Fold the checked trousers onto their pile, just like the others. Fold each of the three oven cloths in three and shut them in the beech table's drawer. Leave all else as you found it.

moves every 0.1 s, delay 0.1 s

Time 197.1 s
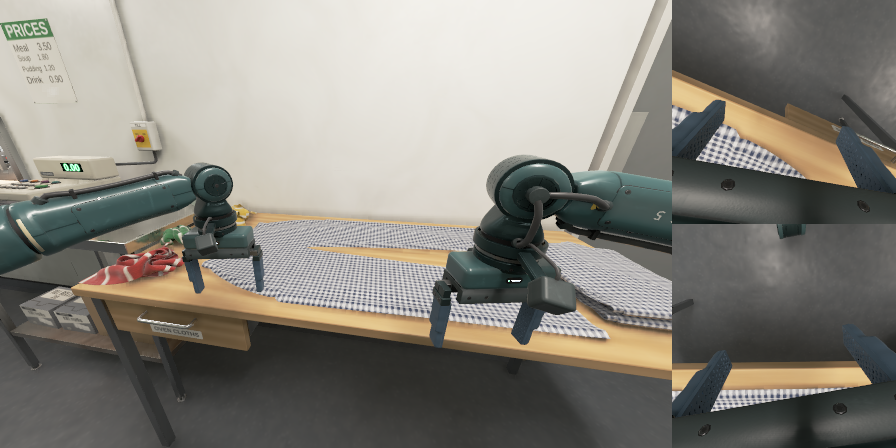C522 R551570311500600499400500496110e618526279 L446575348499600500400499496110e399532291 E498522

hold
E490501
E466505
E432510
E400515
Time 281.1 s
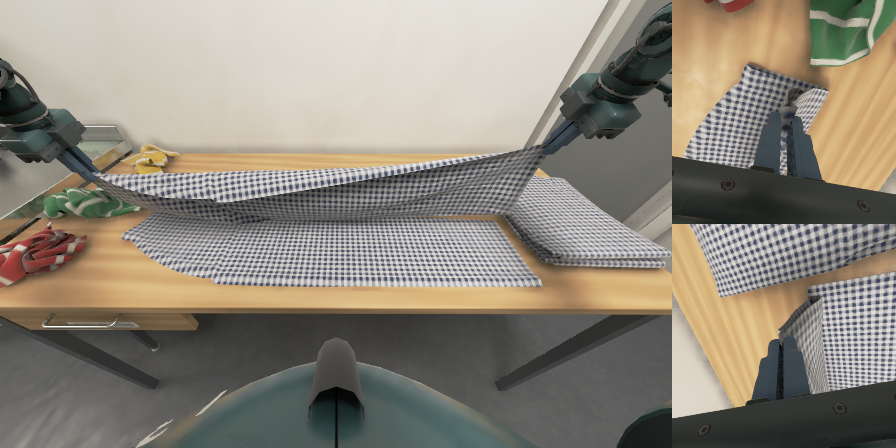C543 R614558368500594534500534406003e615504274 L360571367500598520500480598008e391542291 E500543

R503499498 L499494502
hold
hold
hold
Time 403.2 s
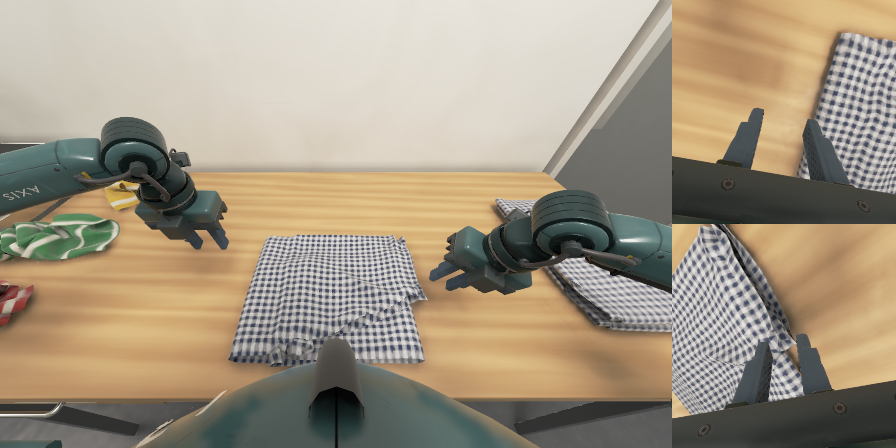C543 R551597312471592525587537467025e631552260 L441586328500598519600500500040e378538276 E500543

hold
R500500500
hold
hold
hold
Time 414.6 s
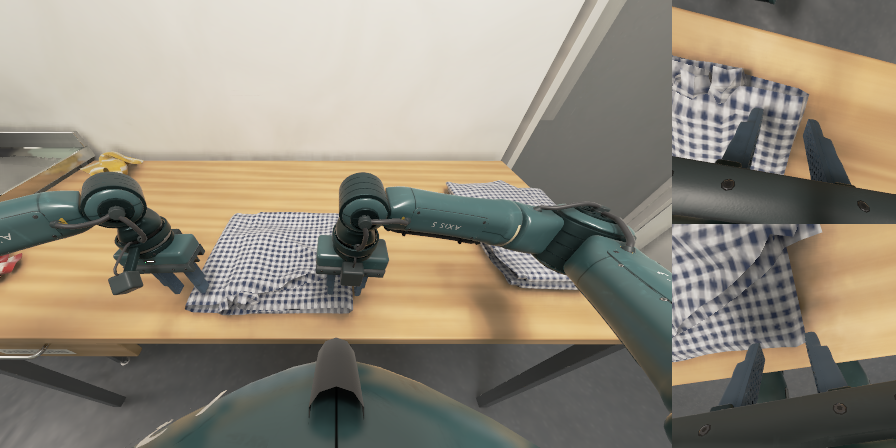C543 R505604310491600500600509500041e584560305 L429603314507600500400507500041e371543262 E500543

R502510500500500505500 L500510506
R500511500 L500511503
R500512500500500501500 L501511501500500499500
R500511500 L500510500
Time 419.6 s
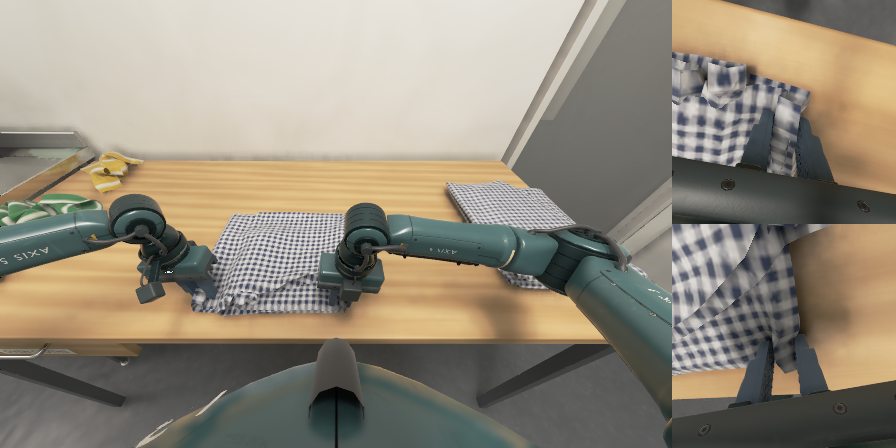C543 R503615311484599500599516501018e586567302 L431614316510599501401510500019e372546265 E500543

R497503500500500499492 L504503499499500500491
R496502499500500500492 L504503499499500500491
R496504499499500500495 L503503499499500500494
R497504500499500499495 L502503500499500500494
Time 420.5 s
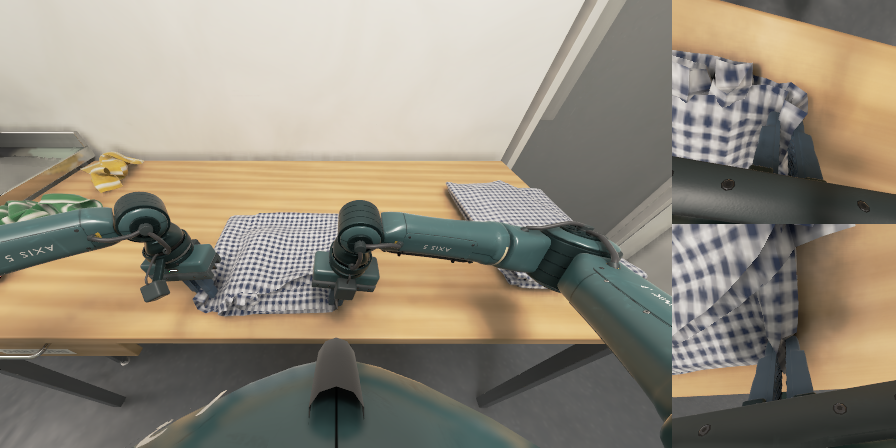C543 R501614311484599500599516501006e584567303 L433613316510600500400510500009e373546266 E500543

hold
L500503499
R501504500
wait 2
R502501500 L500501500
R502498500499501498500 L500498500499500501500
R501495500 L500494501
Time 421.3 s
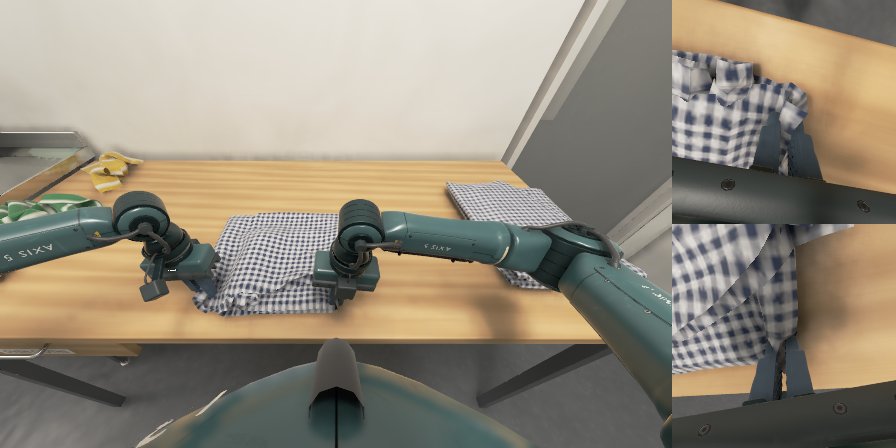C543 R501613311485599500599515501006e584567303 L433612316510600500400510500009e373546266 E500543

R500491501499500497500 L500491501500500502500
R501489501500500497490 L499490501
R501489501500500497500 L499489501500500502500
R500489500500500497500 L499488501
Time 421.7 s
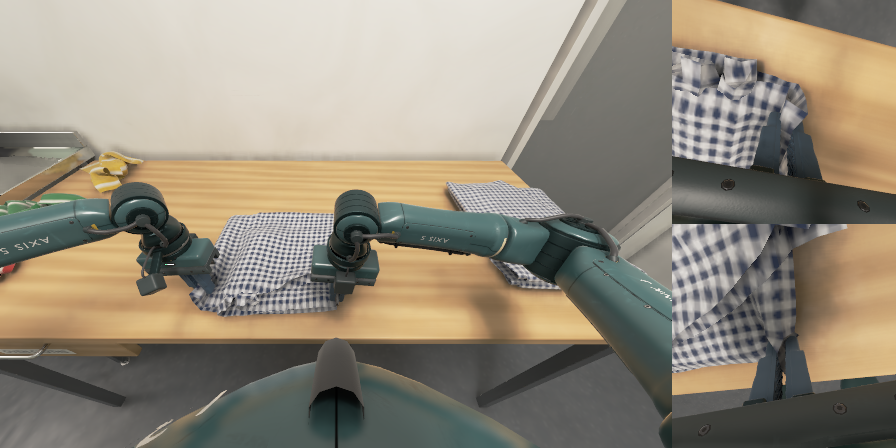C543 R502610311489599500599511500006e582564304 L433608316507600500400507500008e373545267 E500543

R500489501 L500489502500500502500
R501491501500500498500 L500492501
R501494500 L500494501
R500497500
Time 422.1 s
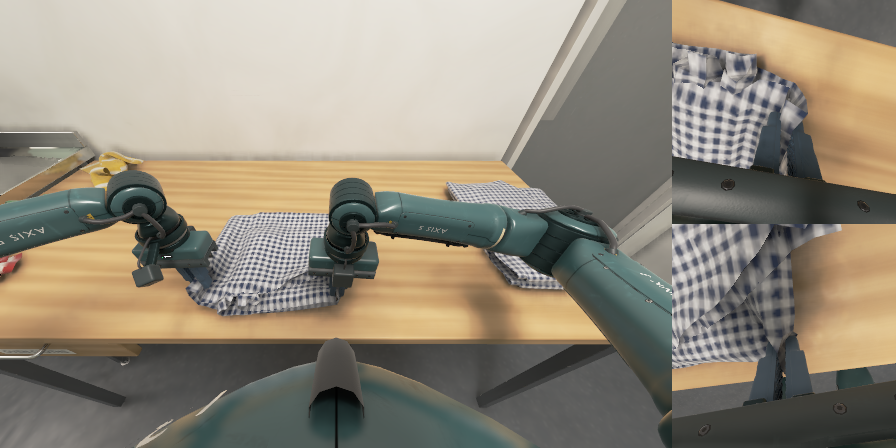C543 R502606311492600499600508500006e580562306 L433604317505600500400505500008e374544268 E500543

hold
hold
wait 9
R501498500500501499500 L499498500500500501500
R502496500500501498500 L499496500
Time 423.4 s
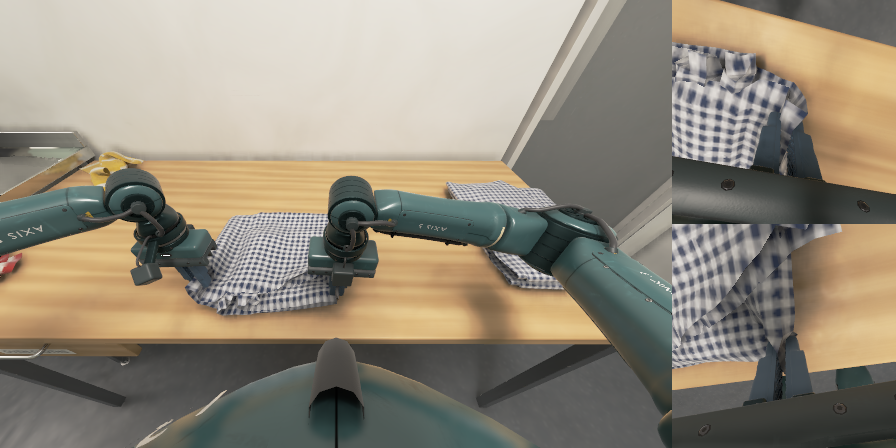C543 R502605311492600499600508500006e580561306 L433604317505600500400505500008e374544268 E500543

R503495500500500498500 L498495500500500501500
R503494500500500498500 L497494500500500502500
R503493500500500497500 L497493501
R503493500500500497500 L497492501501500502500
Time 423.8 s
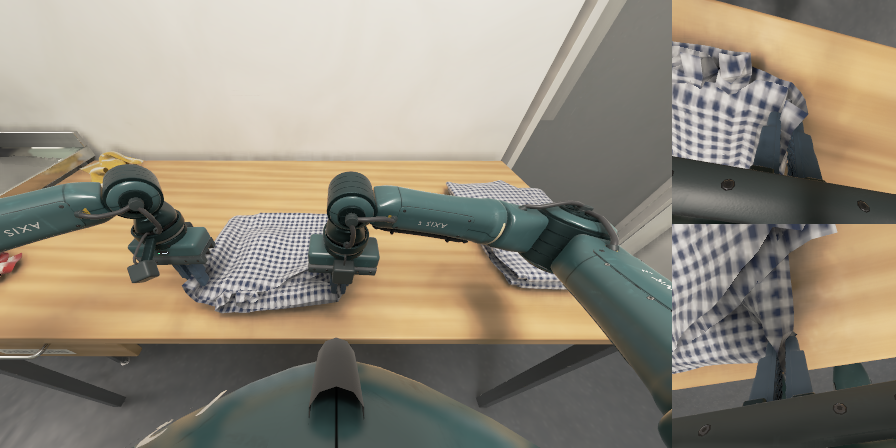C543 R503603311494600499600506499006e580560306 L432602317504600499400504500008e374543268 E500543

R504493500500500497500 L496493501
R504493501 L496493500500500502500
R504493501501500497500 L496493500
R504494500e499487503 L496494500500500502500
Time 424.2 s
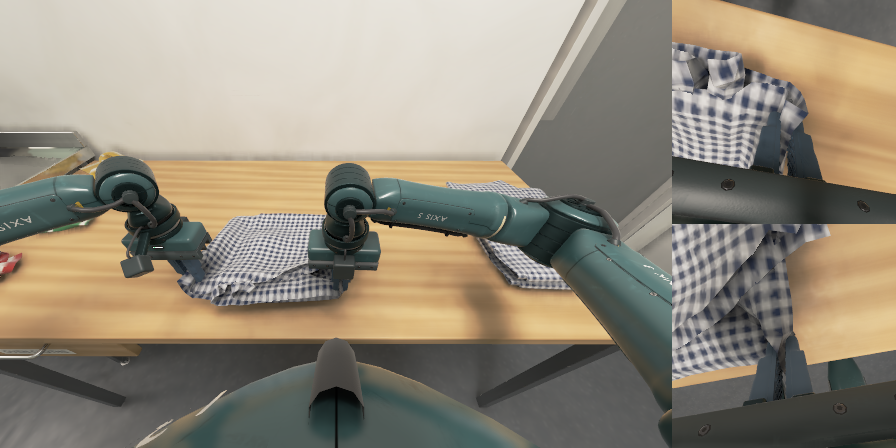C543 R504601312497600499600503500006e579558307 L431599317502600500400502500009e374543268 E500543

R503495500500500497500e501485503 L496495500
R503496501e501488502 L497496500500499502500
R503498500e501493501
L497499500
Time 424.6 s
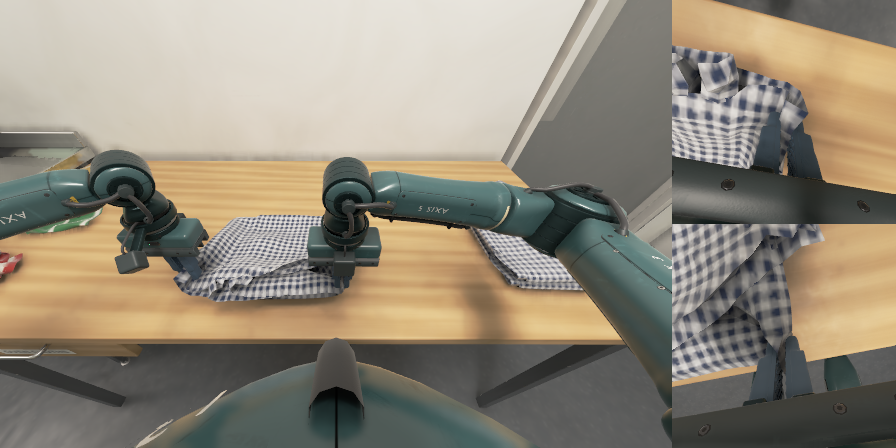C543 R504599312499600500600501500006e579554308 L430597317501600500400501500009e374542268 E500543

hold
hold
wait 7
R503500501 L498500500
R506500502500499498500 L501500497500498502500
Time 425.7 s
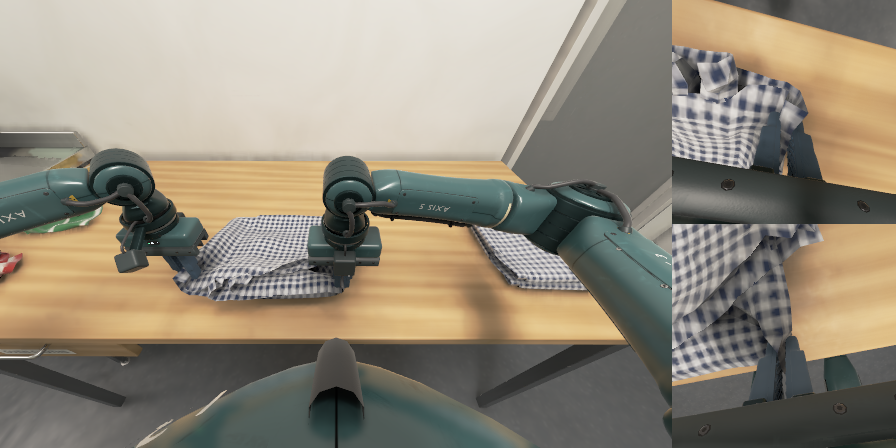C543 R504598312499600500600501500006e579553308 L430597317501600500400501500009e374542268 E500543

R510500505501497498500 L505500494501496502500
R514500508501494498500 L510500491501493502500
R517500510501492498500 L513500489500491502500
R519499511500492498500 L515500488500491502500
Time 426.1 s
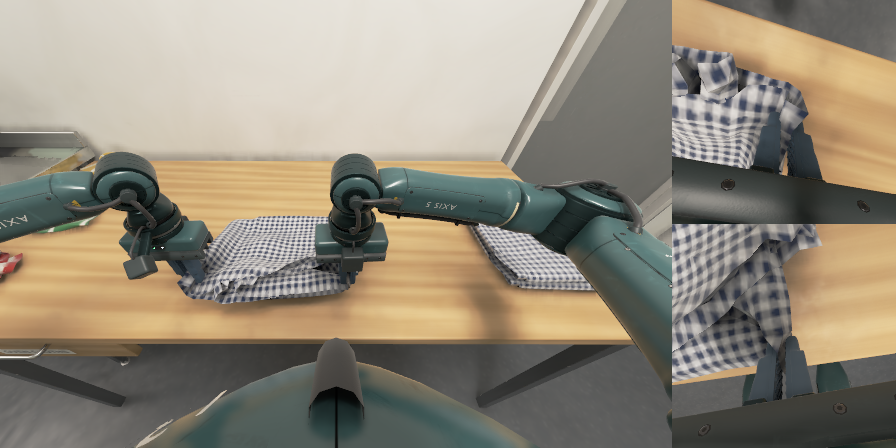C543 R508598314500600500600500507006e581552308 L434597315500600501400500493009e374542268 E500543

R519499512500492499500 L515500488500491501500
R518500512501492499500 L515500488500491501500
R518500513502491498500 L516500489500490501500
R518499514502491498500 L516500490500490501500
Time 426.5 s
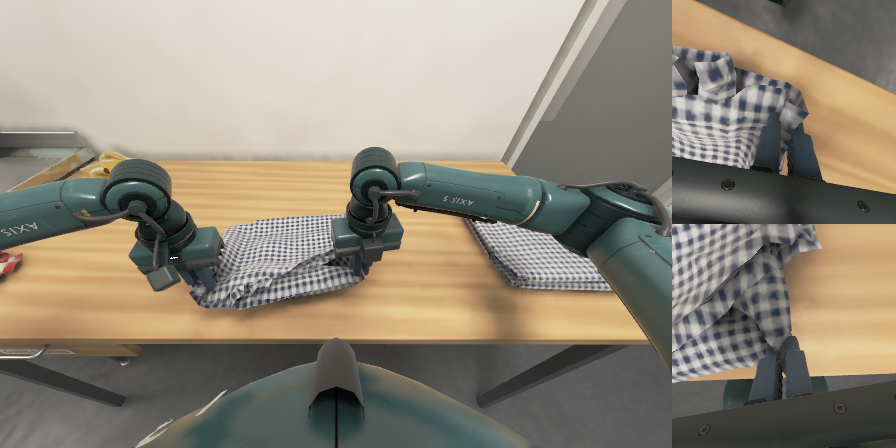C543 R514598319500600501598500519006e587552306 L441597310500600501402500481008e376543272 E500543

R518499515501492498500 L516500490500491501500
R517500515501492498500 L517500490500491502500
R517500516502491498500 L518501491500490502500e511499517
R516500517502491498500 L518501492499490501500e510497516
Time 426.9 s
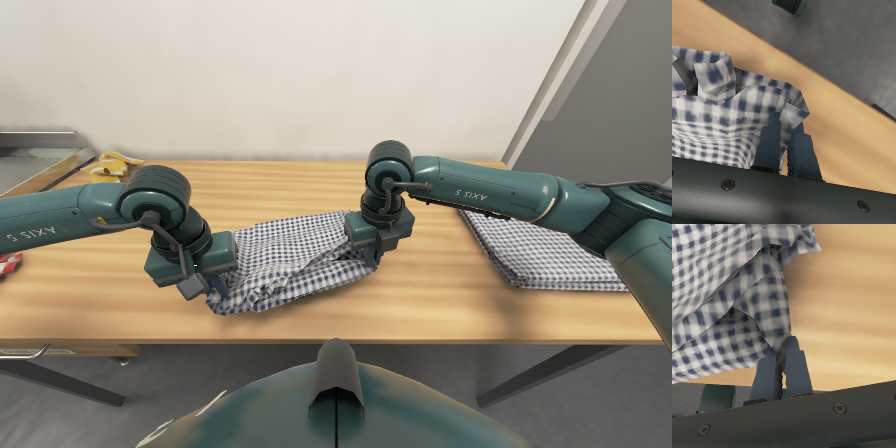C543 R521598324500600502595499532006e592550304 L449597306499600501405500468008e379543277 E500543

R516500517502492498500 L517500493499490501500
R515499517502492498500 L518500492500490501500
R515499518502491499500 L518500493500491501500
R515499518503491499500 L518501493499491501500
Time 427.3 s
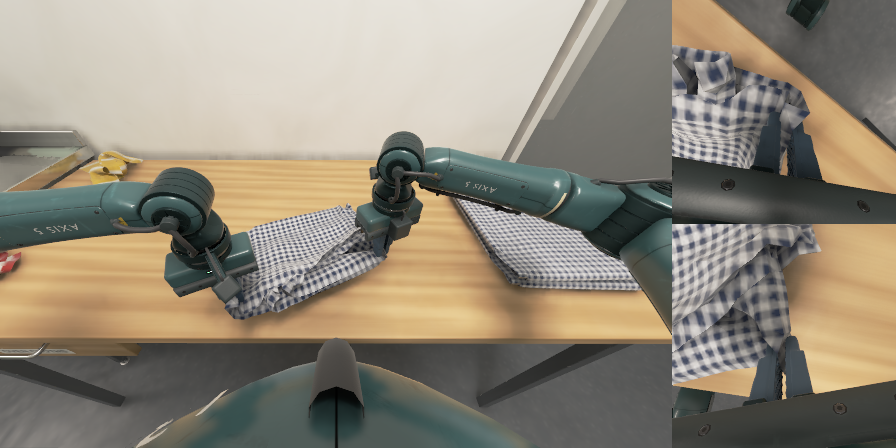C543 R526597331501600503590498544006e595549303 L457596303500600501410500456008e384542284 E500543

R514499519503491498500 L519501494499490501500
R513499519503492498500 L519501495500490502500
R513500520503492498500 L518501496500491502500
R513500520503492498500 L518501496499491501500
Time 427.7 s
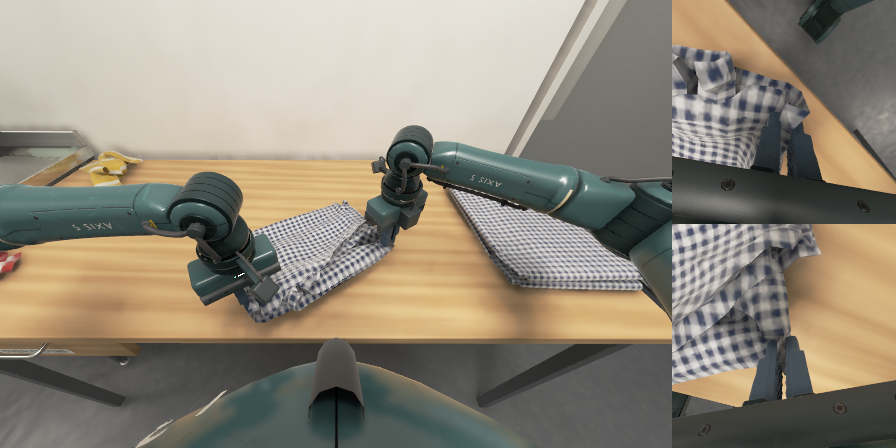C543 R530597337500600506583497556006e597548302 L466596302499600502417500444008e391542291 E500543

R512499520504491498500 L519501497499490501500
R511499521504491498500 L519501497499490501500
R511499521504492498500 L519501497499491501500
R509499517503494498500 L514500498499493501500
